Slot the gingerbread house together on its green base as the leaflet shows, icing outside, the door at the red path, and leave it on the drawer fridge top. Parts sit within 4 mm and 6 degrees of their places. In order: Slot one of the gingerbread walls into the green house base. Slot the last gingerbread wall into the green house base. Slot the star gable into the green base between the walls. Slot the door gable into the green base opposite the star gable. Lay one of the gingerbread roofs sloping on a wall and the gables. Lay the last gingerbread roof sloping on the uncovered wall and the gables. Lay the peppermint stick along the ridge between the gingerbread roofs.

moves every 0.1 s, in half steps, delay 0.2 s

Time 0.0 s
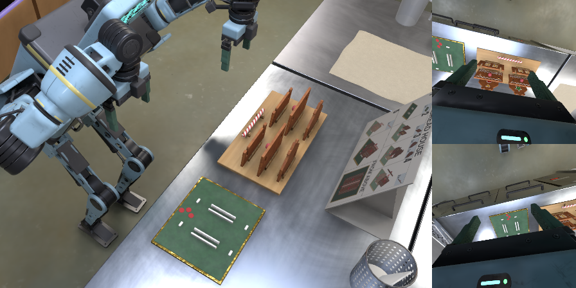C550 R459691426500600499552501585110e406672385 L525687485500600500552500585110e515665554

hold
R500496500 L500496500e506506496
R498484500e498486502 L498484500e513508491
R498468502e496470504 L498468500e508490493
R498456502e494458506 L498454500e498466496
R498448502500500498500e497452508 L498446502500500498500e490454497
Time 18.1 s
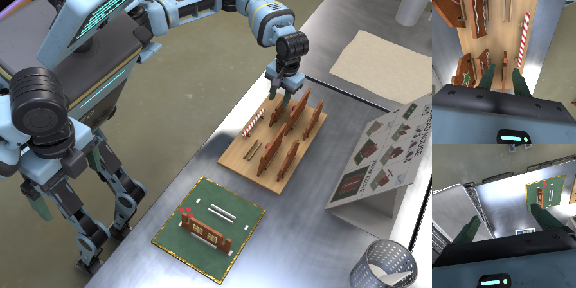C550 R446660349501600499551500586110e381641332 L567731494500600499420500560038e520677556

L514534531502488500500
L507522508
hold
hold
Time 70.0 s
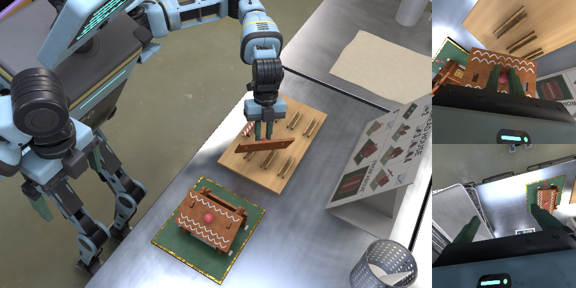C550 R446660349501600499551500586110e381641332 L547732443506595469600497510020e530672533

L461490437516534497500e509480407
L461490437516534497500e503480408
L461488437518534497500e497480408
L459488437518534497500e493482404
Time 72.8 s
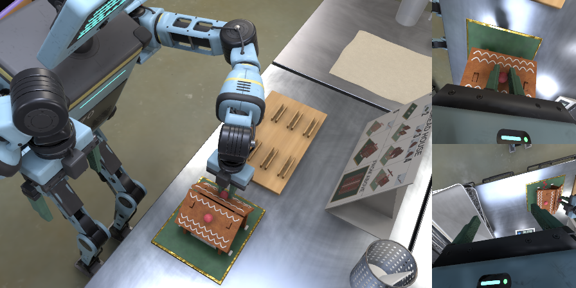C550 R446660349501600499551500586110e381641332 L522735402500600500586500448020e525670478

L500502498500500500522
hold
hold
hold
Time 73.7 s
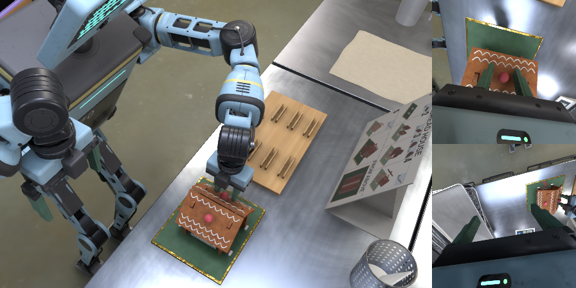C550 R446660349501600499551500586110e381641332 L522734402500600500586500448042e526670479

L527476574502500500492e519478571
L531494592e522488589
L529510598
L529518598
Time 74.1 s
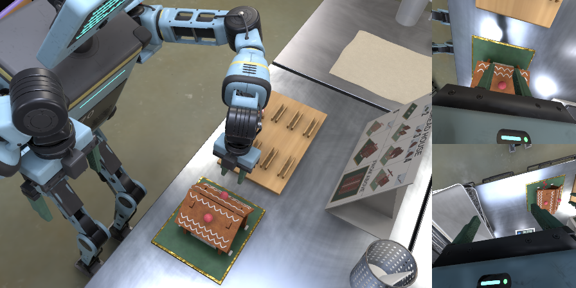C550 R446660349501600499551500586110e381641332 L527729417501600500586500448034e529666493

L529518596
L527518598e505506596
L527516598e497508594
L527516596e493512593
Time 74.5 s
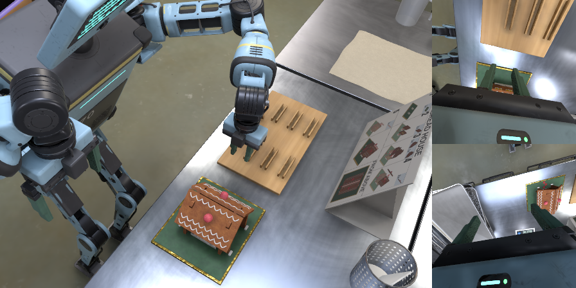C550 R446660349501600499551500586110e381642332 L534733438501600500586500448034e532668514

L529516596500500500500e487514593
L529518598e481514594
L529518598
L527516596
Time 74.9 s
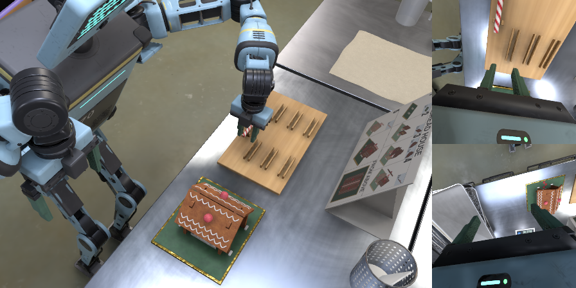C550 R446660349501600499551500586110e381641332 L540737459501600500586499448034e529671535

L527518596
L529520592
L526524586
L516530557
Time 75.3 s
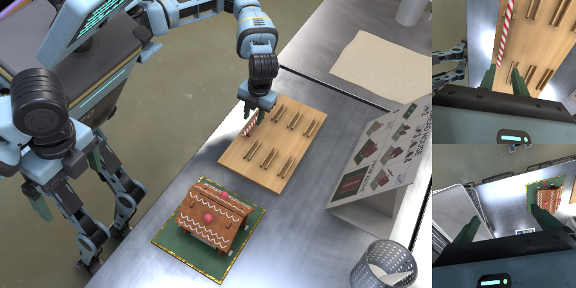C550 R446660349501600499551500586110e381641332 L546741480501600500586499448034e522676552

L508534525
L502522506
hold
L500500500
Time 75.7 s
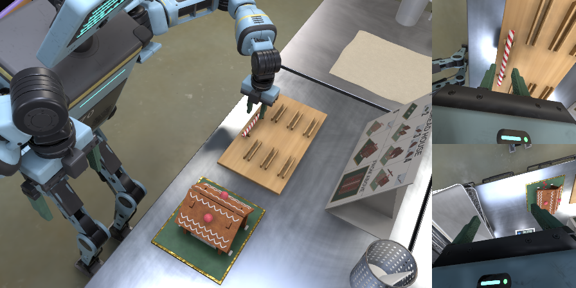C550 R446660349501600499551500586110e381641332 L548746488500600500586500448034e519679558

hold
L500504498
L498520496e504498496
L498536496498498500500e505502492
L498540498
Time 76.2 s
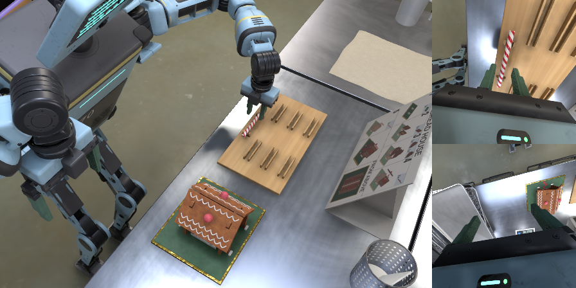C550 R446660349501600499551500586110e381641332 L548748487501600501586500448034e519679558

L500534498
L500522500
L500508500
hold
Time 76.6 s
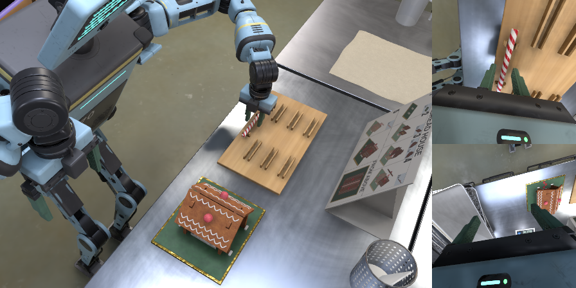C550 R446660349501600499551500586110e381642332 L548756487501600500586499449034e520681556

L500500500500500500475
hold
hold
hold
hold
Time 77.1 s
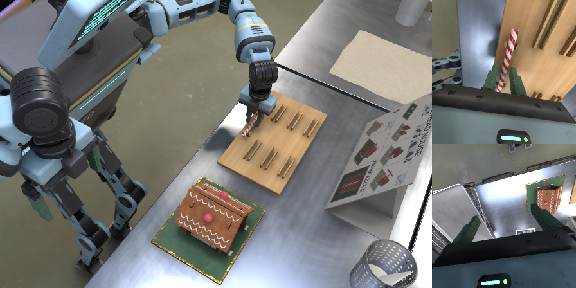C550 R446660349501600499551500586110e381642332 L548756487501600500586499449018e520681556

hold
L500488500500500500497
L500474498
L500458496
L497448488500494500500
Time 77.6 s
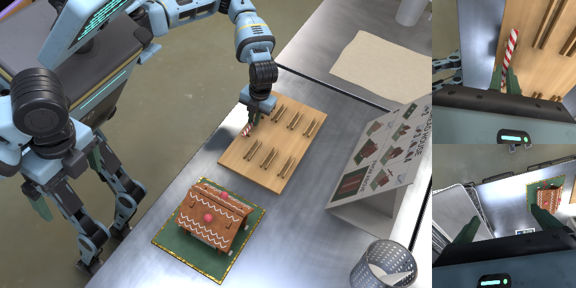C550 R447660349501600499551500586110e381642332 L548754487501600500586499449011e520680557

L487452463500482500500
L477464435502470502500
L472474422502464502500e532472438
L474478420500464500500
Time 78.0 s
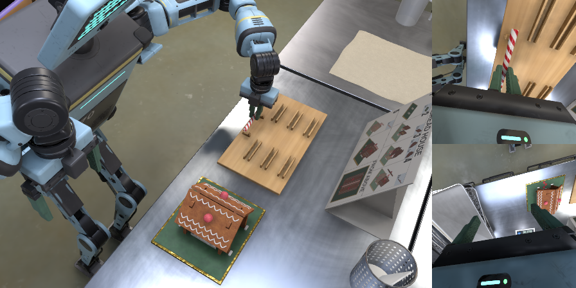C550 R446660349501600499551500586110e381642332 L547745483501600499589499454011e521678555

L474476420500462500500
L472478422500462502500
L472476420500462500500
L472478420500464500500e517476425
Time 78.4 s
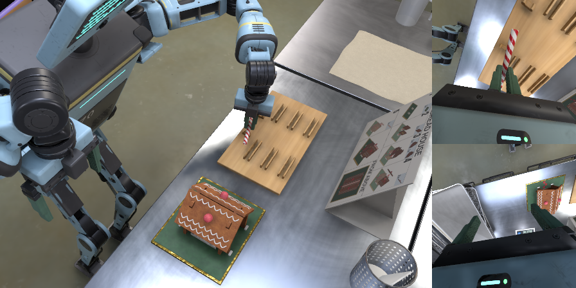C550 R446660349501600499551500586110e381641332 L541740466500600500598500480011e527673541

L474478420500464500500
L474476422500462500500
L472478420500462500500
L474480422500464500500e500482422
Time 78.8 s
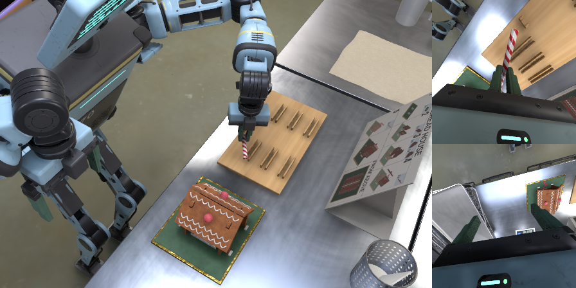C550 R446660349501600499551500586110e381641332 L534734447500600500599500511011e531667520

L474478420500464500500e494478420
L474476420500462500500e490478422
L472478422500462500500
L474476420498464500500
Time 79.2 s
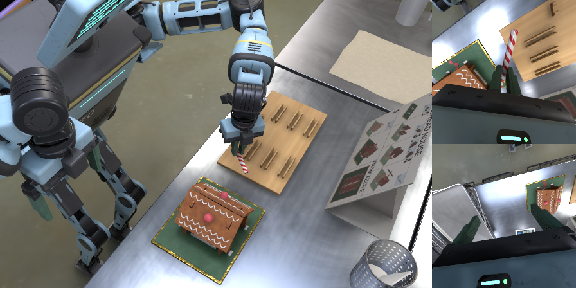C550 R447660349501600499551500586110e381641332 L529730432500600501594500535011e531664507

L474476420498464500500
L474478420500464500500
L474478420500462498500e468484418
L474478420500462498500e464486422
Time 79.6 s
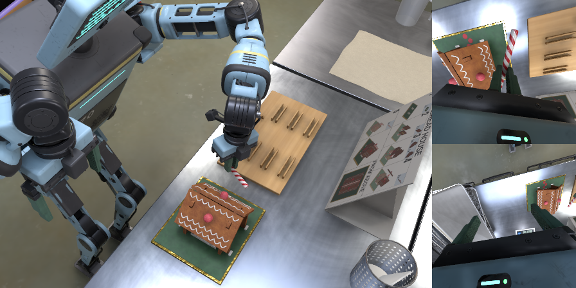C550 R446660349501600499551500586110e381641332 L523724412499600500578501562011e526661486

L474478422500464500500e462494425
L475484428498468500500e463498429
L482508449498476500500e475506454
L492524475500488500500
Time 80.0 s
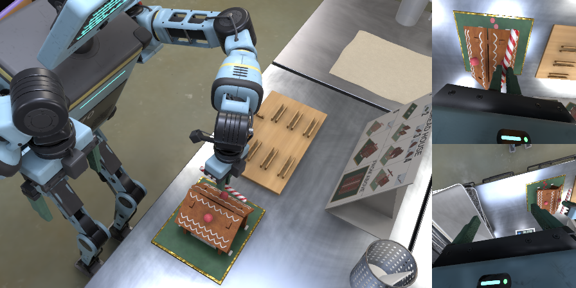C550 R446660349501600499551500586110e381641332 L517720395499600501558500581011e518660470

L497524492500496500500
hold
hold
hold
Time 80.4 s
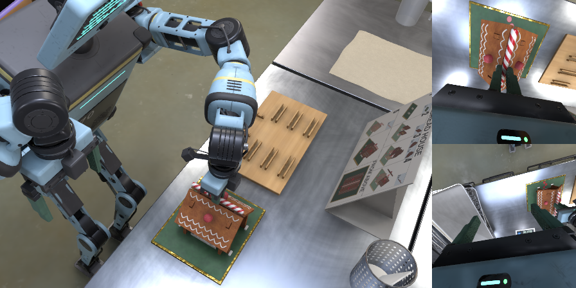C550 R447660349501600499551500586110e381642332 L515723390499600500551500586011e517662467

hold
L500504500
L500508500498500498500
L500510502
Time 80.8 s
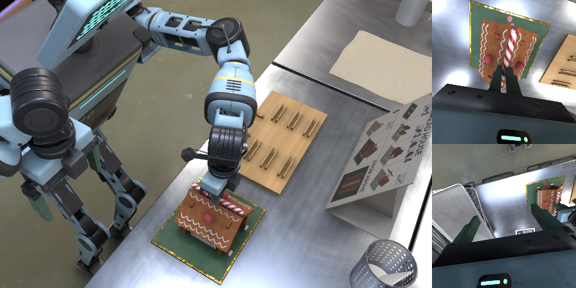C550 R446660349501600499551500586110e381642332 L515723390499600500551500586011e517662467

L500510502
L500510500
L500510500
L500506500500500498500
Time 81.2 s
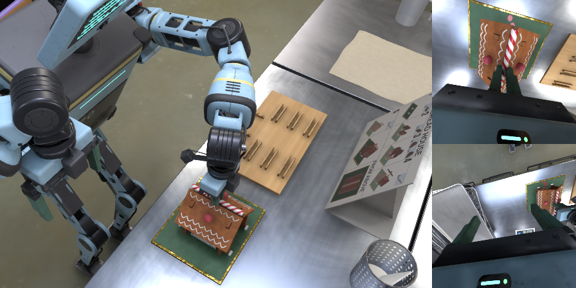C550 R446660349501600499551500586110e381642332 L515725390500600499551501586011e518662467

hold
hold
L500502500500500500523
hold
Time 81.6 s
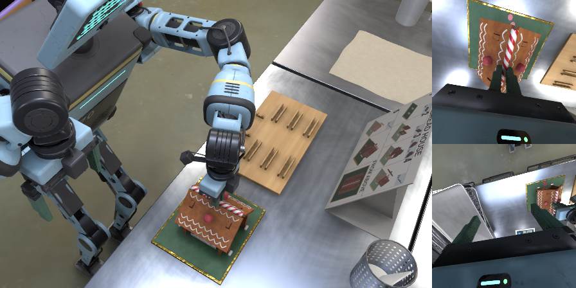C550 R446660349501600499551500586110e381642332 L515726390501600499551500586011e518663467

hold
hold
hold
hold
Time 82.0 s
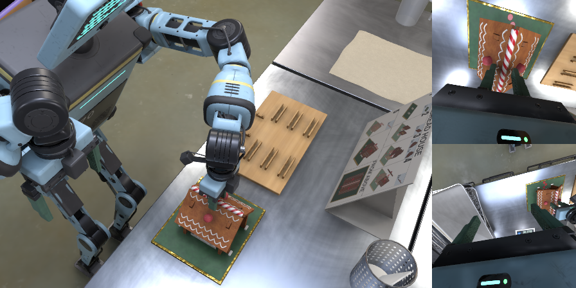C550 R446660349501600499551500586110e381642332 L515726390501600499551500586034e518663467

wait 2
L500482500
L498462502
L493438511
L484428525500500500540e498452528
L471432544500500500540
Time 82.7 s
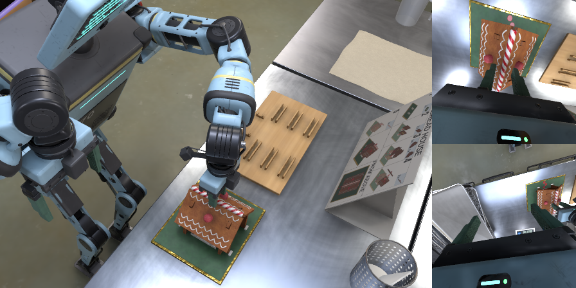C550 R446660349501600499551500586110e381642332 L514719391501600499551500586034e517659468

L458444559500500502540
L455454565500500502540
L456460563502500500539
L464470551
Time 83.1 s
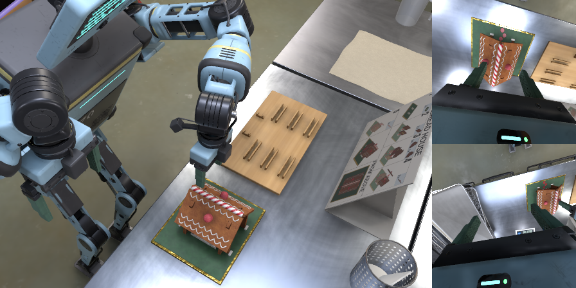C550 R446660349501600499551500586110e381641332 L508707401501600498551501586078e518651476

L476480534
L489490517e499488514
L496498504500500502500e498494504
L498502500e498496502
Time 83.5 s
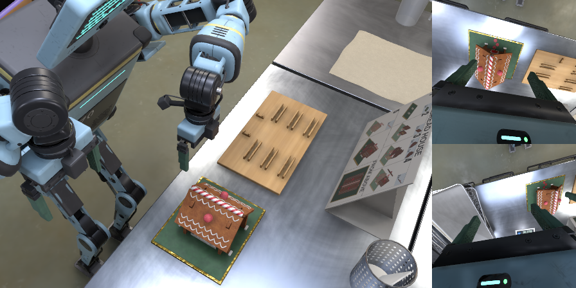C550 R446660349501600499551500586110e381641332 L501701410501600499551500586110e519645486

L500502500
hold
hold
hold
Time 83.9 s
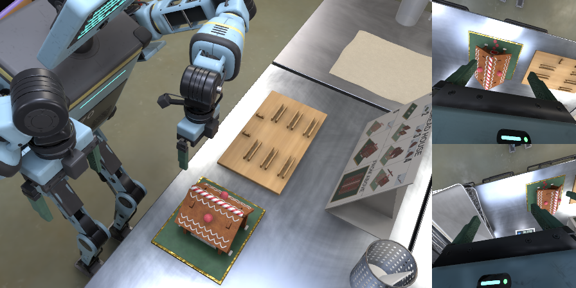C550 R446660349501600499551500586110e381641332 L501701410501600499551501586110e519645486

hold
hold
hold
hold
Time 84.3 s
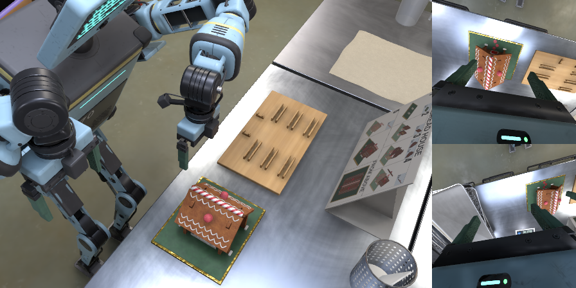C550 R446660349501600499551500586110e381641332 L501702410501600499551501586110e519645486

hold
hold
hold
hold
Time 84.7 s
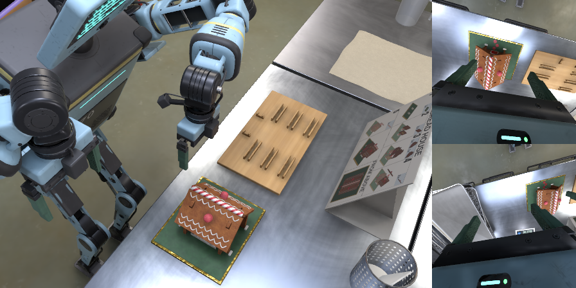C550 R446660349501600499551500586110e381641332 L501702410501600499551501586110e519645486

done
